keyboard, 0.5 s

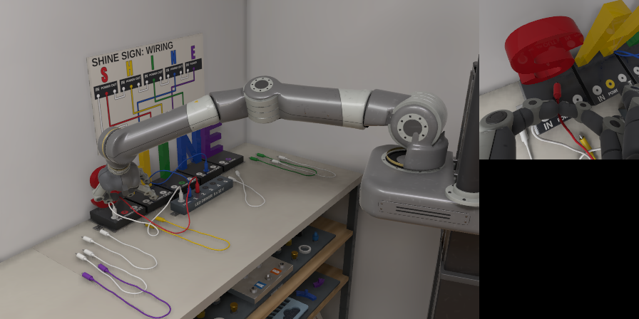R -366 720 1393, -19 82 54, 90 -8 43, 0, tips 0 -12 158, 30 98 175, 0 7 161, -30 101 174. Base. Camera 804, 0 40 92, 100 1 0

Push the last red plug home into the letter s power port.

> d55 r32 s48 i2 index 0 -3 1 ring 0 -6 3
